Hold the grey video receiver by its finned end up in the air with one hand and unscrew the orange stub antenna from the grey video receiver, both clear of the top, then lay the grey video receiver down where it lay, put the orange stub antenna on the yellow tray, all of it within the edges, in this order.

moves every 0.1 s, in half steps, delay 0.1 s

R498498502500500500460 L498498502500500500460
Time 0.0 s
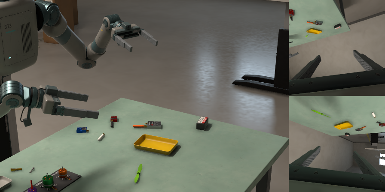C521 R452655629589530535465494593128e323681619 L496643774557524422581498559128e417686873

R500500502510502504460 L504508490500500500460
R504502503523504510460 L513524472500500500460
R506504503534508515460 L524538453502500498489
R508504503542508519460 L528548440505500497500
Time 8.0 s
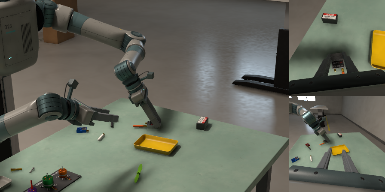C521 R468666634565541564565513426040e350672617 L510708708550587497494500400045e482645795

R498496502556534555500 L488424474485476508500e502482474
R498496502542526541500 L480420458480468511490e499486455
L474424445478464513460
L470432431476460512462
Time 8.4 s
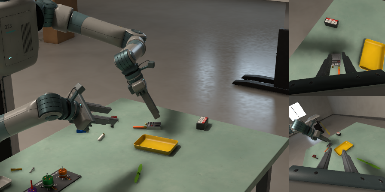C521 R468666634565541564543550425040e350671616 L508696704546588496507491401036e483642792

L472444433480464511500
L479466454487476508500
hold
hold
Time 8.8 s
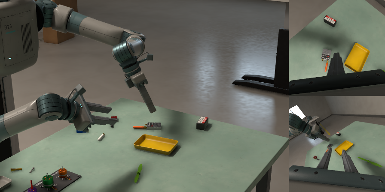C521 R468666634565541564541552426040e350671616 L504688693542591495526482405000e481640782

hold
L499500506500502500540
L497508520507510497540
L494518538513522492540
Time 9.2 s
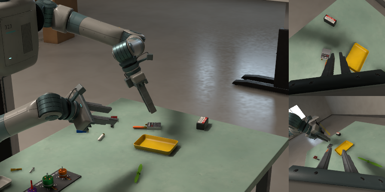C521 R468666634565541564541552425040e350671616 L504688693542591494526482405034e481640781

L494528550518530489538
L497536554520534487500
L504544551522536487500
L509550544522534489500
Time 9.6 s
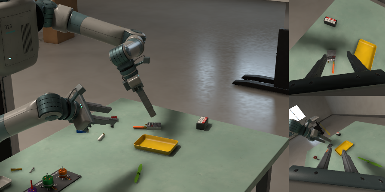C521 R468666634565540564541552426040e350671616 L503693701547588496509491401078e482640787

L517554533515526492500
L523556522511516496500
L526552512
L525546506
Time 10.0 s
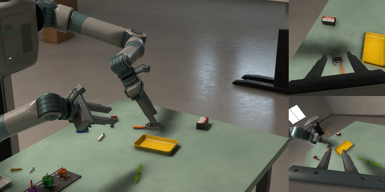C521 R468666634565541564541552425040e350671616 L506702706550587497495500400078e483642792

L520538503
L516530501
L510518502
hold
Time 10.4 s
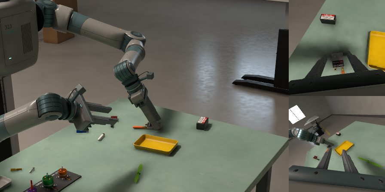C521 R468666634565541564541552425040e350671616 L510709706550587498494500400078e482645793

hold
L500498502498500500460
L498498502500500500460
L498498502500500500460
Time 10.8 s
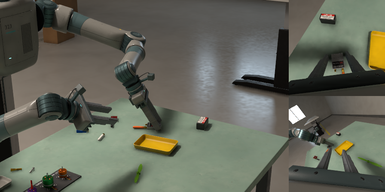C521 R468666634565541564541552425040e350671616 L510709706550587497494500400051e482645793

L498498502500500500490
L500498502500500500490
L500498502500500500490
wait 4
L498480500498500500500
L496460497496496501500
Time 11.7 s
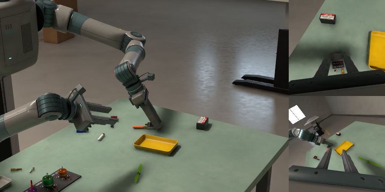C521 R468666634565541564541552425040e350671616 L510709706550587497494500400045e482645793

L492436489489486504500
L487424478485476508500e502484476
L480420460480468511500
L476424448478464513500
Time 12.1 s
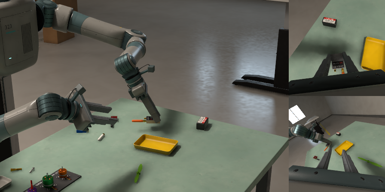C521 R468666634565541564541552425040e350671616 L509698702547588496505493400045e482642790

L472432437478460513500
L467440430476460512500
L464448423478460513500
L462456419478460513500e480484420
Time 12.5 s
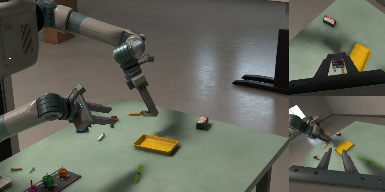C521 R468666634565541564541552425040e350671616 L505689693542591495526482405045e481640782

L461462415477460515500e480474420
L459468415477460515500e477476417
L457474412479460515500
L455480414480460513500
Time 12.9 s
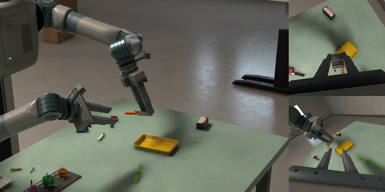C521 R468666634565541564541552425040e350671616 L498683678536593493548475416045e478636769

L453484416482460513500
L452486420482462513500
L454490430484466512500
L460494443486472510500
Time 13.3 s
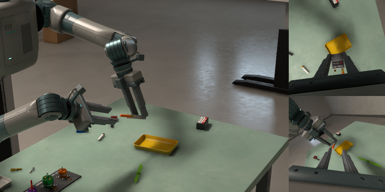C521 R468666634565541564541552425040e350671616 L491681664530595491568472432045e472635755

L473496465491482507500
hold
hold
hold
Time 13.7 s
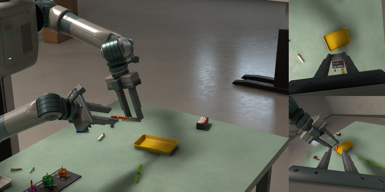C521 R468666634565541564541552426040e350671616 L487680658528595489576471441045e468635748

hold
hold
R512506514504502503484
R524516528505504505500
R533522538507504507500
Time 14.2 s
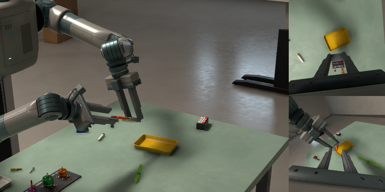C521 R469667635565540565541553426024e351672617 L487680658528595489576471441045e468635748

R533520536507506507500
R527516533505504507500
R522512526505504505500
R514508516
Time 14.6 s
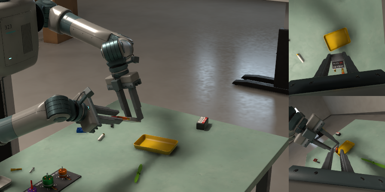C521 R474670640565540565537557427024e354673619 L487680658528595489576471441045e468635748

R506504511
hold
R499498504500500500476
hold
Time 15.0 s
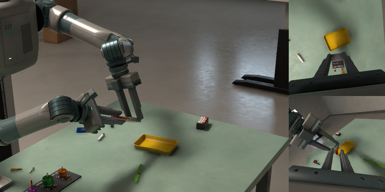C521 R476671642565540564535559427024e355674620 L487680658528595489576471441045e468635748

hold
hold
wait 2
R499498504468482471500
R499498504438462442500
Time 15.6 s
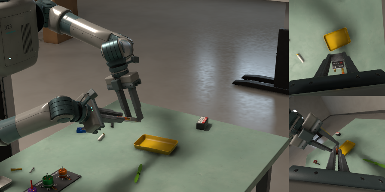C521 R476671642565540565535559428008e355674620 L487680658528595489576471441045e468635748

R499498504416448418500e511504508
R499498504407442410500
R499498504405442408500
R500496502404442406500
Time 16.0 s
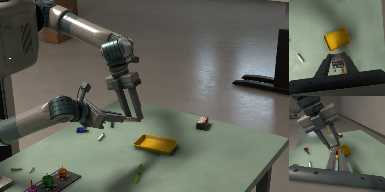C521 R476671642565541564571500429008e356675621 L487680658528595489576471441045e468635748

R500496502404440406500e511506510
R500496502404440406500
R499498504403440408500 L498498502
R499498504404442406500
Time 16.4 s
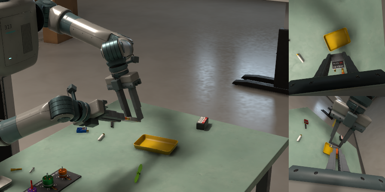C521 R476671641565541564572438467008e356675621 L487680658528595489576471441045e468635748

R499498504404440406500
R499498504406440406500e509504507 L498498502500500500500
R499498504405440408500
R499498504406440406500
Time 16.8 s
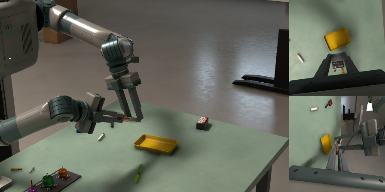C521 R476671641565541564529409529008e357675622 L487680658528595489576471441045e468635748

R499496504404440406500
R499496504404440406500e511504508
R499496504404440406500
R499498504406440406500
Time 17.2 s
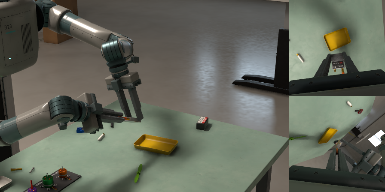C521 R476671641565541564460447575008e357676623 L487680658528595489576471441045e468635748

R499498504405440408500
R499498504405440408500
R499498504404440406500e509502506
R499496504404440406500
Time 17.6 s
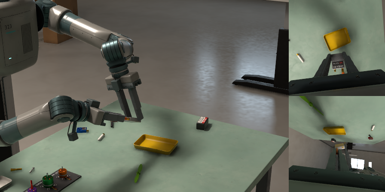C521 R476671641565541564425519564008e357676623 L487680658528595489576471441045e468635748

R497496504404440406500
R498496502403440408500
R498496502403440408500e507502505
R498496502403440408500
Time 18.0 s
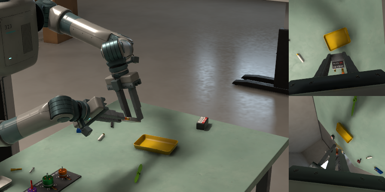C521 R476671641565541564435574519008e357677623 L487680658528595489576471441045e468635748

R498496502406440406500 L499498504
R498496502409442411500
R498496502435458435500
R498496502463478464500
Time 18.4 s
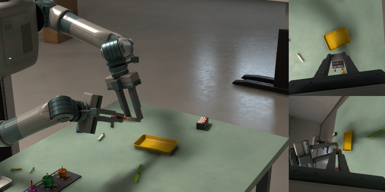C521 R475671641565541564485590458008e358677624 L487680657528595489576471441045e468635748

hold
hold
hold
hold
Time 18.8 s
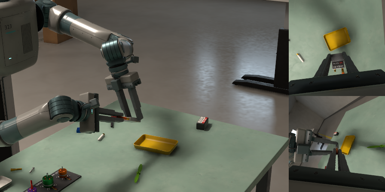C521 R475671641565541564504583444008e357677623 L487680657528595489576471441045e468635748

R498496502500500500511
hold
hold
hold
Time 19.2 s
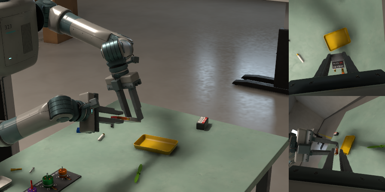C521 R475671641565541564504583444019e357677623 L487681658528595489576471441045e468635748

R500498502516510517500
R500498502546528544500e508500503
R500498502572544570500
R499498504588554585500
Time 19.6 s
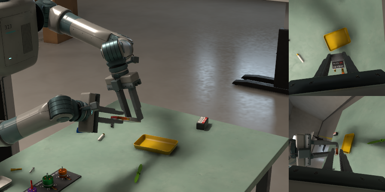C521 R475671641565541564488589456019e357677623 L487681658528595489576471441045e468635748

R499498504593558592500
R499498504595560592500e506500501
R499498504594560594500
R499498504597560592500
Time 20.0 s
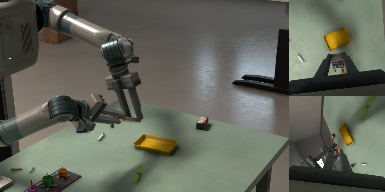C521 R475671641565541564437576515019e357677623 L487680658528595489576471441045e468635748

R499498504597560592500
R498498502597560592500e504498501
R498498502594560594500
R499498504594560594500
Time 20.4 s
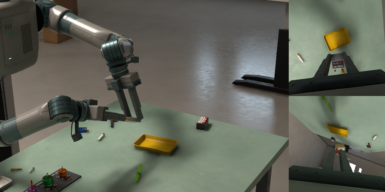C521 R475671641565541564426514566019e357677623 L487680658528595489576471441045e468635748

R499498504595560592500
R499498504597560592500e506498501
R499498504597560592500
R499496504597560592500
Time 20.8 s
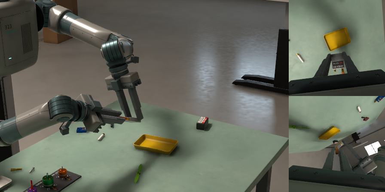C521 R475671641565541564464442573019e357676622 L487680658528595489576471441045e468635748

R499498504595560592500
R500496502595560592500e506496499
R500498502596558594500
R499498504596558594500
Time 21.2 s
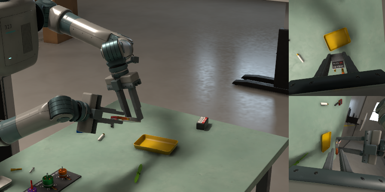C521 R476671641565541564525409532019e356676622 L487680658528595489576471441045e468635748

R499498504596560594500
R499496504594560594500
R499496504595560592500e502498498
R500498502595560592500
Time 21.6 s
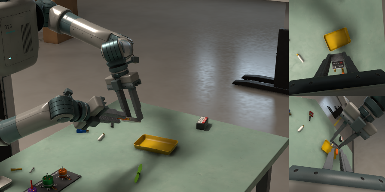C521 R476671641565541564570435470019e356675621 L487680658528595489576471441045e468635748

R500498502595560592500
R500498502594560594500
R500496502596558594500e504494499
R499498504596558594500
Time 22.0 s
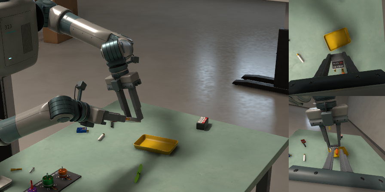C521 R476671641565541564569504427019e355674620 L487680658528595489576471441045e468635748

R499498504581548578500
R499498504549532548500
hold
R497498504507506507500
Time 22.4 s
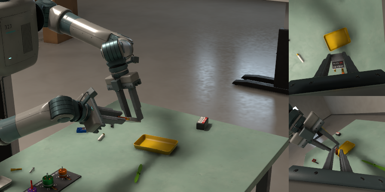C521 R476671641565541564537557427019e355673620 L487680658528595489576471441045e468635748

R497498504502500502481
hold
R500496502500500500500
hold
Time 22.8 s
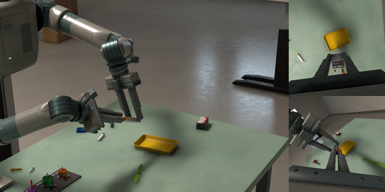C521 R476671641565541564535559427008e355673619 L487680658528595489576471441045e468635748

R499496504484490483500
R499496504455472454500
R499496504428456430500e511506508
R499496504412446415500
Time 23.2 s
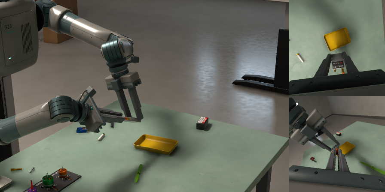C521 R476671641565541564549543424008e355673620 L487680658528595489576471441045e468635748

R499496504407442408500
R499498504406440406500
R500498502404440406500
R500498502404440406500e511506510
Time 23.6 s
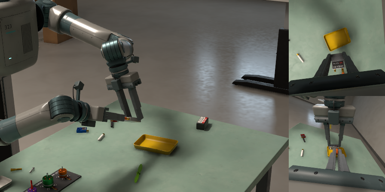C521 R476671642565541564576471442008e356674620 L487680658528595489576471441045e468635748

R500496502404440406500
R499496504406440406500
R499498504406440406500
R499498504406440406500
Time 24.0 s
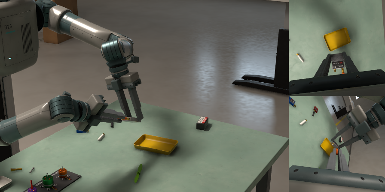C521 R476671641565541564555416498008e356675621 L487680658528595489576471442045e468635748

R499498504404440406500e509506507
R499496504404440406500
R499496504404440406500
R499496504406440406500
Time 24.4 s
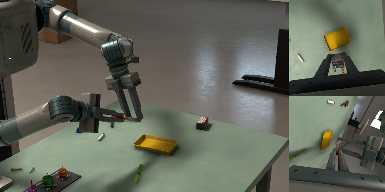C521 R476671641565541564497417555008e357676622 L487680658528595489576471441045e468635748

R499498504406440406500
R499498504405440408500e509504507
R499498504403442408500
R499498504404440406500
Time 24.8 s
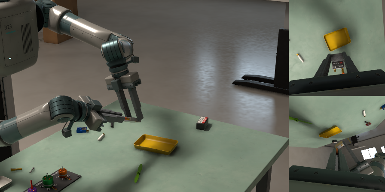C521 R476671641565541564442472576008e357676622 L487680658528595489576471441045e468635748

R499498504404440406500
R498498502404440406500e509502506
R498496502403440408500
R498496502405440408500
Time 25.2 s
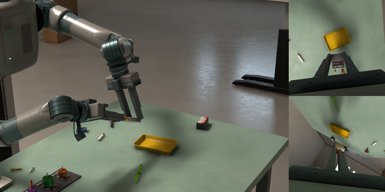C521 R476671641565541564425546547008e357677623 L487680658528595489576471441045e468635748

R498496502405440408500
R498496502404440406500
R496496499404440406500e505502505
R496496499404440406500
